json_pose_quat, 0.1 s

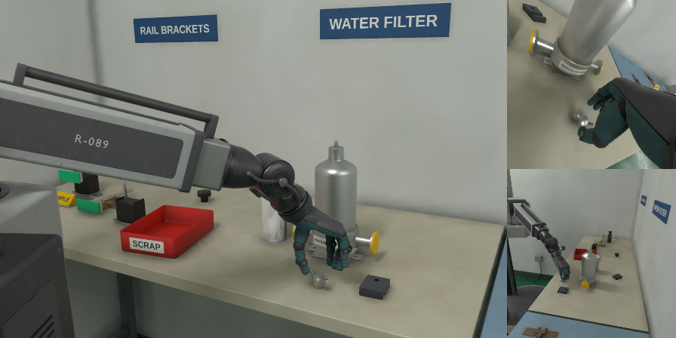R 385 -495 847, 0 0 -100, 56 -83 1, 45, tips 15 17 122, 21 77 123, 4 77 123, -12 76 120, -29 78 107. Camera -539 -494 1286, 96 13 -26, 12 -99 -3
{"arm": {"position": [0.385, -0.495, 0.847], "rotation": [0.003, 0.957, 0.291, 0.002], "gripper": 0.045, "thumb": [0.015, 0.017, 0.122], "index": [0.021, 0.077, 0.123], "middle": [0.004, 0.077, 0.123], "ring": [-0.012, 0.076, 0.120], "little": [-0.029, 0.078, 0.107]}}

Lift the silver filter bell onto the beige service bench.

{"arm": {"position": [0.392, -0.496, 0.897], "gripper": 0.065, "thumb": [0.015, 0.006, 0.122], "index": [0.021, 0.088, 0.123], "middle": [0.004, 0.088, 0.123], "ring": [-0.012, 0.088, 0.120], "little": [-0.028, 0.088, 0.105]}}
